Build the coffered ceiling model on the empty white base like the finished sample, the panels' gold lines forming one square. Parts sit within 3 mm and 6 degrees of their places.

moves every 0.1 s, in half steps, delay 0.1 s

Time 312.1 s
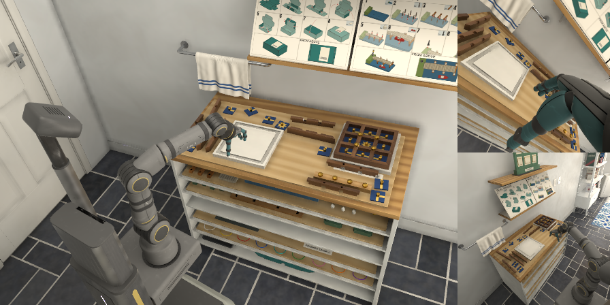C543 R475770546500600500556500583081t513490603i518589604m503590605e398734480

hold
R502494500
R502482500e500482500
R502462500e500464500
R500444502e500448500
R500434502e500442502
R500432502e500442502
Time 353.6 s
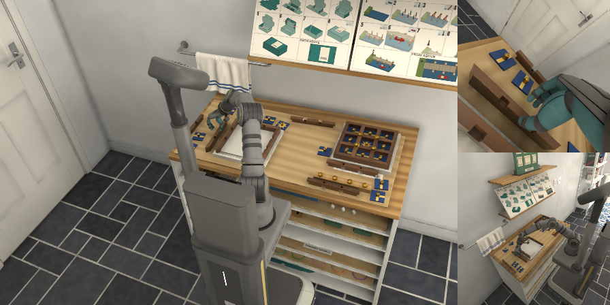C543 R448818632500600500409500541028t513519605i518559606m503559606e491741554

hold
hold
R502512500
R504526499t500504500i500495500m500496500
R503540497500498500500t500506500i500493500m500494500
R502542498t500506500i500493500m500494500
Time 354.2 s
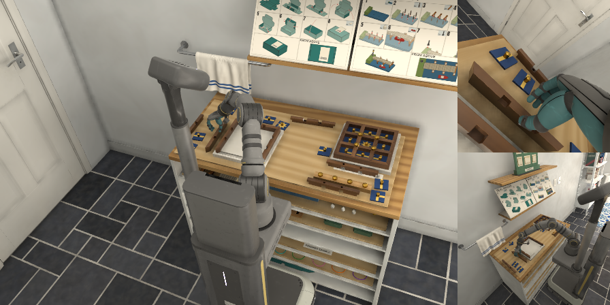C543 R448821632500600500409500541024t513521605i518557606m503557606e491742554

R502532498t500505500i499493500m500494500
Rt500505500i499493500m500494500
Rt500500499i500497499m500494499
Rt500504499i500496498m500499499
hold
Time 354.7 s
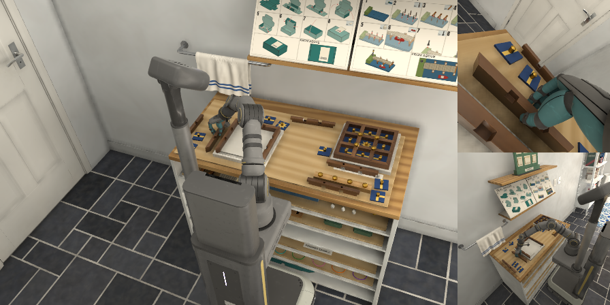C543 R448825632500600500408500540013t513524605i518550606m503550606e492744556

hold
hold
R502478500
R502454498
R509422486e494456466
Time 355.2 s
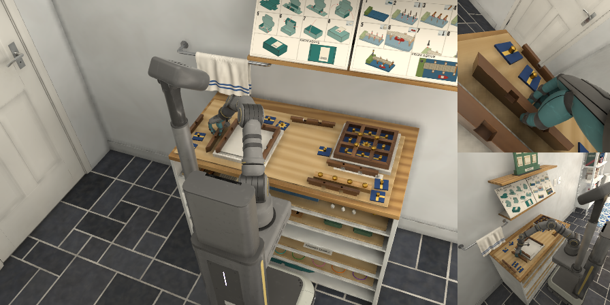C543 R448825632500600500408500540013t513525605i518550606m503551605e492744556

R517402474502498500500
R521414464502486500500
R521440464504470499500
R519468465504456499500
R521484466503450497500
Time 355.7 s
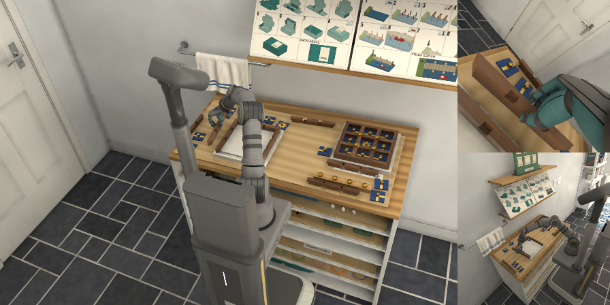C543 R451810627500600502405500532013t512525605i518550605m503551605e492736549

R522490462505448497500
R525494457505448495500
R526498453505448495500
R530500450505446495500
R529502448503446495500
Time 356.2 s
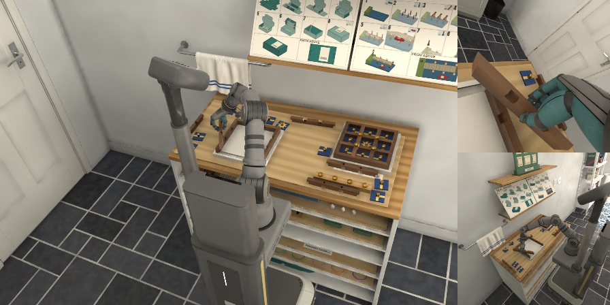C543 R455809619502600506400502498013t512525605i518550605m503551605e495735548

R531500448503446493500
R529500446503448493500
R531500446503448493500
R531500446503448493500
R530502444502448491500
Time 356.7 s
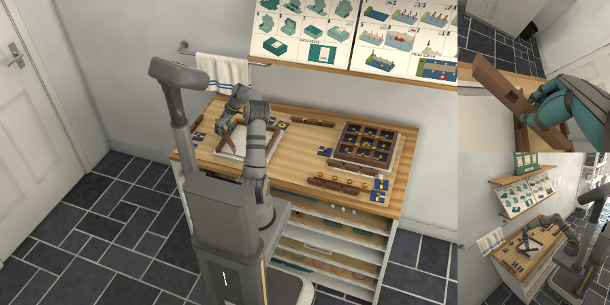C543 R461809609504600509407507463013t512525605i518550605m503551605e497733546

R531502446502448491500
R531502446504448491500
R527502449502448491500
R526500453502448489500
R524500460502448489500
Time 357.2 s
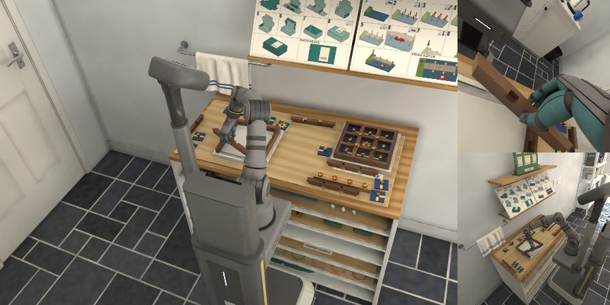C543 R466810599505599513427513433013t512525605i518550605m503551605e498730542

R521500464502448489500
R518502469502450489500
R518504469502456489500
R521510464501468494500
R522516460
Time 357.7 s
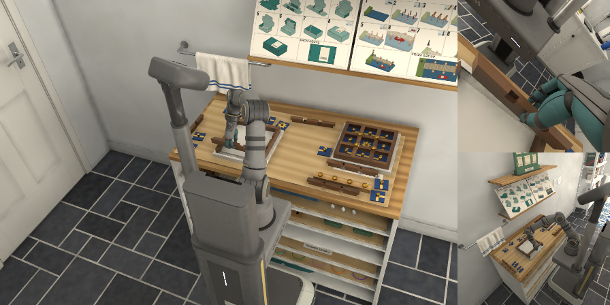C543 R470810592508598517454518413013t512525605i518550605m503551605e496728540

R520516469
R512510481
hold
hold
hold
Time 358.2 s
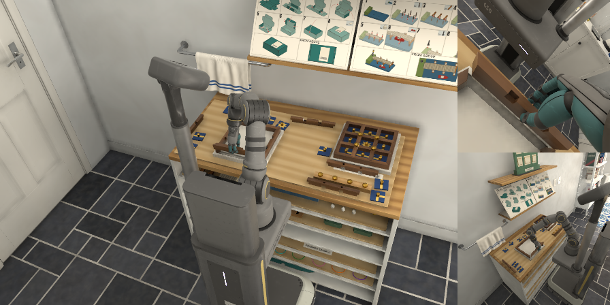C543 R473813587507598517458518411013t512525605i518550605m503551605e497726537

R502504500504502499500
R502510502506502499500
R504514501508504498500
R505516503508504498500
R505518503
R503520505
